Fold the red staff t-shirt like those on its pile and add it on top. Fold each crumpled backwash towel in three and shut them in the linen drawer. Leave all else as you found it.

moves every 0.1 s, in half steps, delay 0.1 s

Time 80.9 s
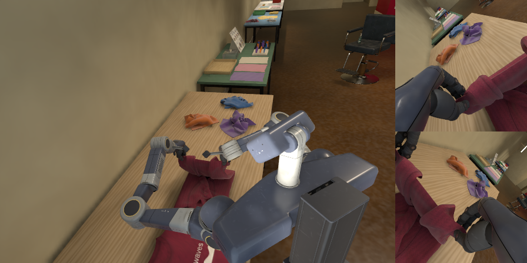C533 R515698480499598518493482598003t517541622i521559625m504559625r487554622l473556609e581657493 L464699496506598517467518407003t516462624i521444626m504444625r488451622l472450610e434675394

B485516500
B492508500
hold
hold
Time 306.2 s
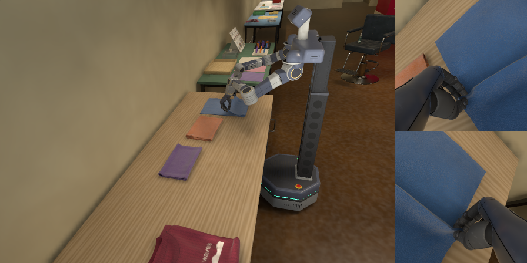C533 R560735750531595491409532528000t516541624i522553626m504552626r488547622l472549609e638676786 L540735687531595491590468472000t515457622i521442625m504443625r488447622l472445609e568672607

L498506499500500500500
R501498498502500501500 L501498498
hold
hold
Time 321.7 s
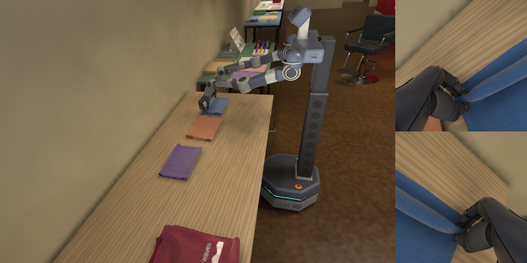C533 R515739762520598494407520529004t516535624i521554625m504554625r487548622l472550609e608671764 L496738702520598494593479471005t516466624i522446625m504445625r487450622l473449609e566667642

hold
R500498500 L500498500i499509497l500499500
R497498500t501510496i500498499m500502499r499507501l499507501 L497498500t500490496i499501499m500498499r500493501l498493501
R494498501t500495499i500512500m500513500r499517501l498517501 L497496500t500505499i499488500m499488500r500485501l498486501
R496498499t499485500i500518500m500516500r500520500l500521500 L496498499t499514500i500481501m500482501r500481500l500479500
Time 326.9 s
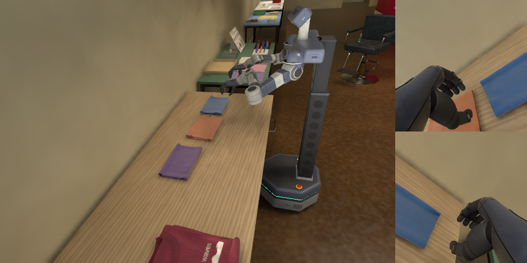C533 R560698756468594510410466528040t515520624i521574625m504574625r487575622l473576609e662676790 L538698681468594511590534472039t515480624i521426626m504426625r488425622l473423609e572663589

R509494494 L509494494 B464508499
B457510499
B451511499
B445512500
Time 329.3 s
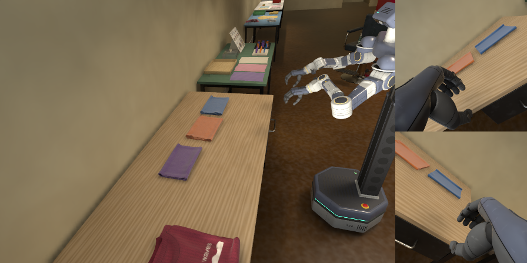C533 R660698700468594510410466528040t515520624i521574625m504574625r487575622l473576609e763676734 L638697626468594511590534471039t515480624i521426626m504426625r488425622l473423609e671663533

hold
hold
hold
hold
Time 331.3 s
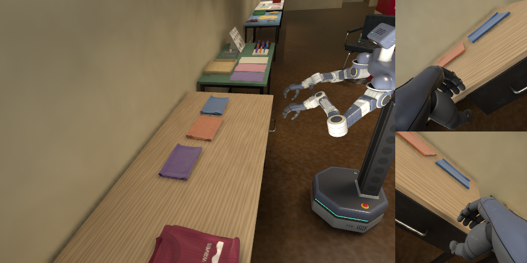C533 R661727700468594510410466528040t515520624i521574625m504574625r487575622l473576609e763705733 L639726625468594511590534472039t515480624i521426626m504426625r488425622l473423609e672692533

R501526498e495532504 L501526498e497532500
R501512498e495518504 L501512498
hold
hold
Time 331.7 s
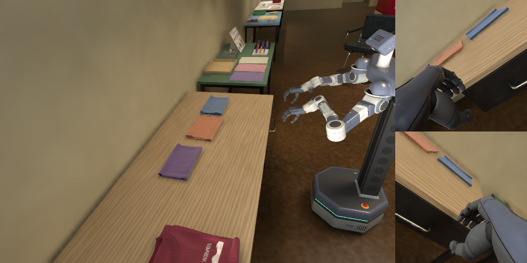C533 R661733700468594510410466528040t515520624i521574625m504574625r487575622l473576609e763712734 L638732625468594511590534472039t515480624i521426626m504426625r488425622l473423609e671698533

hold
hold
R498524489505500514500t500501500i500499500m500499500r500499500l500499500
R498548476508500526500t500503500
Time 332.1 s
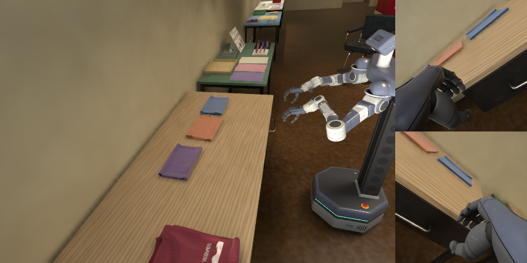C533 R661733700468594510410466528040t515520624i521574625m504574625r487575622l473576609e763712734 L639732625468594511590534471039t515480624i521426626m504426625r488425622l473423609e671698533

R498556469509500532500t501509499i500496500m500498500 L503500500
R497556470509500532500t500503500i500499500m500499500e547576437
R495556469510500530500t500498500e546568432
R495556469512500531500i500502500m500501500e546564425
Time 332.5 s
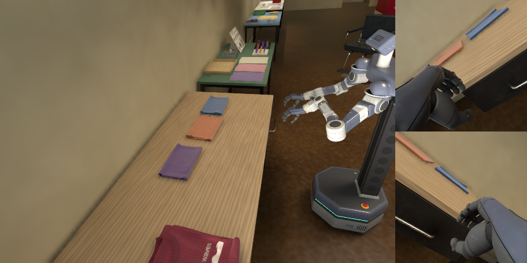C533 R659744694448584516420446526032t515525624i521571625m504572625r487574622l473576609e772728723 L639732625468594511590534472039t515480624i521426626m504426625r488425622l473423609e671698533

R495554469511500533500
R494554471510500530500
R489550474510500527500
R482544477510498527500
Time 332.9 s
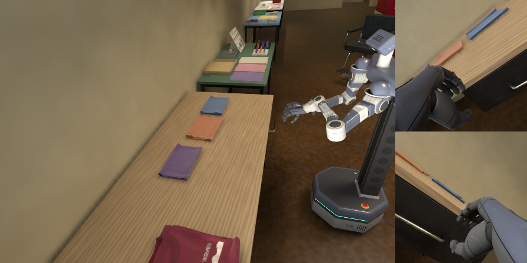C533 R657756688431569522435427521038t515521624i521573625m504573625r487574622l473576609e781741706 L639732625468594511590534471039t515480624i521426626m504426625r488425622l473423609e671698533

R478542479510500527500
R478540479507500528500
R478540479507500528500
R478540479510500527500
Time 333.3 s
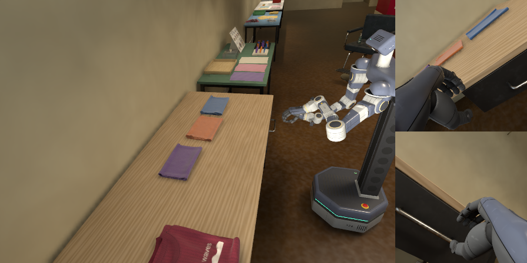C533 R652765683419552526451415516038t515521624i521573625m504573625r487574622l473576609e776745699 L639732625468594511590534472039t515480624i521426626m504426625r488425622l473423609e671698533

R480538477508500526500e456520455
R480536480507498525500e458520446
R478530489505498516500e455512459
R471522499504500508500e450502487
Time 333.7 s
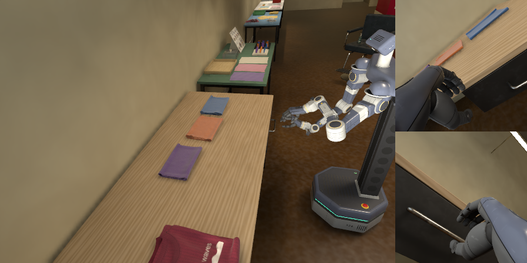C533 R647773679410533528468406510038t515521624i521573625m504573625r487574622l473576609e766750690 L639732625468594511590534472039t515480624i521426626m504426625r488425622l473423609e671698533

R465514507501500506500
R462510507
R474504505500500503500
R492500501
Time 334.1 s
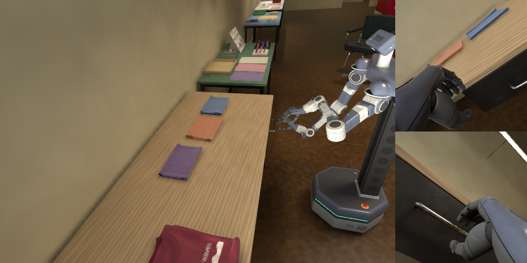C533 R639777679408528528473404508038t515521624i521573625m504573625r487574622l473576609e755749689 L639732625468594511590534472039t515480624i521426626m504426625r488425622l473423609e671699533

hold
hold
hold
hold
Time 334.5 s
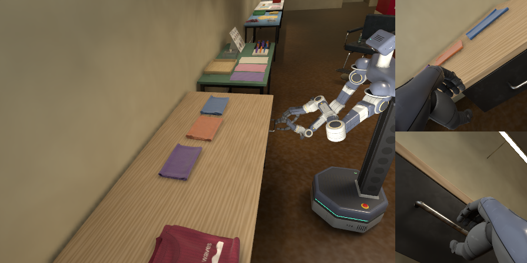C533 R638777679408527528474404508038t515521624i521573625m504573625r487574622l473576609e752748689 L639732625468594511590534472039t515480624i521426626m504426625r488425622l473423609e671698533

R500500500
R499500502
R499498502
hold
hold
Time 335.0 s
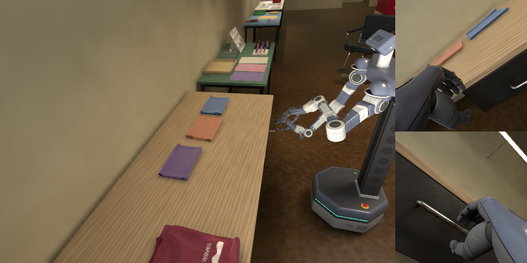C533 R637777680408527528474404508038t515521624i521573625m504573625r487574622l473576609e752748689 L639732625468594511590534472039t515480624i521426626m504426625r488425622l473423609e671698533

R498496499
R494492501
R492490501
R492492501
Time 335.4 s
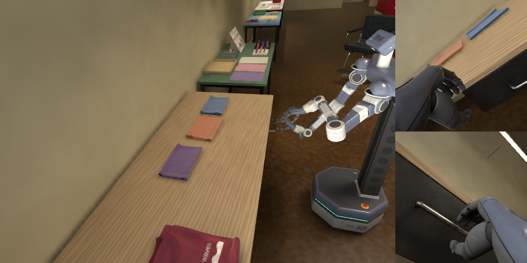C533 R636776680408527528474404508038t515521624i521573625m504573625r487574622l473576609e751748689 L639732625468594511590534472039t515480624i521426626m504426625r488425622l473423609e671699533

R489494502
R485496506
R482498507
R484500505
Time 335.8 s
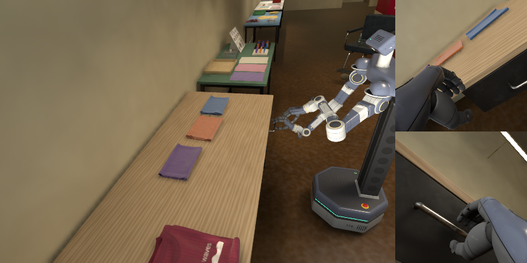C533 R633775681408527528474404508038t515521624i521573625m504573625r487574622l473576609e748747690 L639732625468594511590534472039t515480624i521426626m504426625r488425622l473423609e671698533

R490498503
hold
hold
hold
Rt500504500i500497500m500496500r500496500l500495500
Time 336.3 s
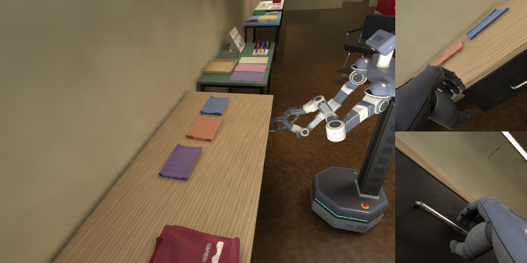C533 R631775681408527528474404508038t515521624i521573625m504573625r487574622l473576609e745746690 L639732625468594511590534472039t515480624i521426626m504426625r488425622l473423609e671698533

Ri500496500r500495500
Rt500504500i500496500m500496500r500495500l500495500
Rt500503500i500496500m500496500r500495500l500495500
Rt500503500i500496500m500496500r500495500l500495500
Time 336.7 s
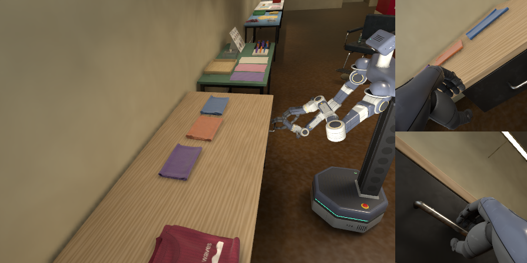C533 R631775681408527528474404508030t515525624i521569625m504569625r487569622l472570609e746746690 L639732625468594511590534472039t515480624i521426626m504426625r488425622l473423609e671698533

Rt500503500i500496500m500496500r500495500l500495500
Rt500503500i500496500m500496500r500495500l500495500
Rt500503500i500496500m500496500r500495500l500495500
Rt500504500i500496500m500496500r500495500l500495500
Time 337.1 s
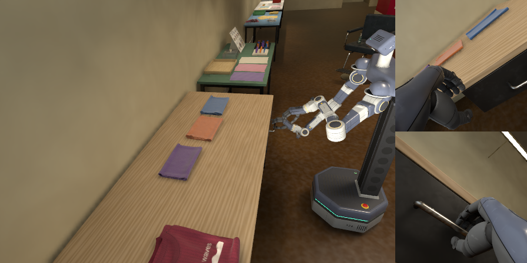C533 R631775681408527528474404508022t515528624i521565625m504564625r487562622l472564609e746746690 L639732625468594511590534472039t515480624i521426626m504426625r488425622l473423609e671699533

Rt500504500i500496500m500496500r500495500l500495500
Rt500504500i500496500m500496500r500495500l500495500
Rt500504500i500496500m500496500r500495500l500495500
Rt500504500i500496500m500495500r500495500l500495500
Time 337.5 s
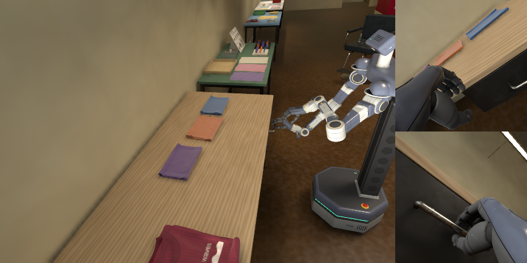C533 R631775681408527528474404508013t515532624i521560625m504559625r487556622l472558609e746746690 L639732625468594511590534472039t515480624i521426626m504426625r488425622l473423609e671698533

Rt500504500i500495500m500495500r500495500l500496500
Rt500504500i500495500m500495500r500499500l501500500
Rt500504500i500495500m500495500
Rt500501500i500497500m501500500r500498499l501499500
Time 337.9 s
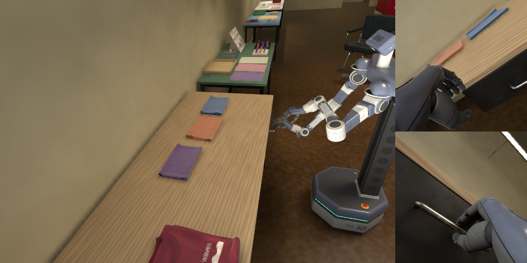C533 R631775681408527528474404508003t515536624i521554625m504554625r487554622l472556610e746746690 L639732625468594511590534472039t515480624i521426626m504426625r488425622l473423609e671698533

Rt501515495i499493497m500498498r501496498
Rt503529486i499486493m500494496r501495498l500498499
Rt505538478i498481489m500491495r501493497l501496499
Rt505535479
Rt505534480i497482491l501495499
